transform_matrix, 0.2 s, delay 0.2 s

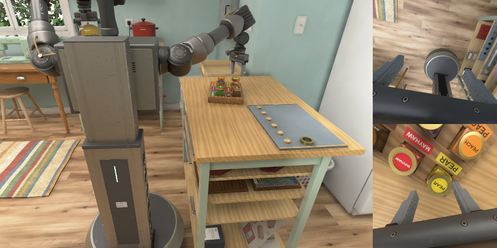R 499 -629 962, 0 0 -100, 80 59 0, 64. L 537 236 1181, 0 0 -100, 0 -100 0, 110. Base. Camera -893 -234 1390, 87 -5 -49, -6 -100 1
right matrix: -0.594 0.804 0.000 0.499 0.804 0.594 -0.004 -0.629 -0.003 -0.002 -1.000 0.962; gripper: 0.064
left matrix: 1.000 0.000 -0.002 0.537 0.000 -1.000 0.000 0.236 -0.002 0.000 -1.000 1.181; gripper: 0.110
base: 0.000 0.000 0.000

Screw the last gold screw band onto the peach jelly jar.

right matrix: -0.752 0.659 -0.004 0.396 0.659 0.752 -0.001 -0.656 0.002 -0.003 -1.000 0.963
left matrix: 1.000 0.000 0.000 0.536 0.000 -1.000 0.000 0.236 0.000 0.000 -1.000 1.181
